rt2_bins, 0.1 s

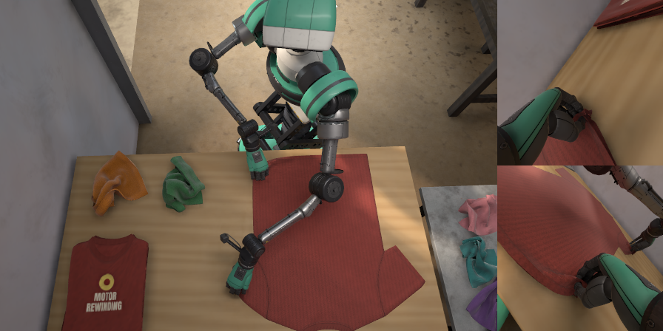R 307 198 814, 1 0 -100, 12 99 0, 1, tips 16 45 119, 21 60 123, 4 61 123, -12 63 122, -28 65 109. L 607 522 814, 1 -1 -100, -84 -53 0, 0, tips 16 -46 119, 21 -60 123, 4 -62 123, -12 -63 122, -28 -65 109. Base. Camera 637 665 2176, -20 -35 -92, -87 50 0

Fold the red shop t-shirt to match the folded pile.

0 128 128 128 128 128 128 255 128 128 128 128 128 128 128 128 128 128 128 128 128 127 128 127 127 128 128 128 128 255 128 127 128 128 128 128 128 129 128 128 129 128 128 129 128 128 128 128
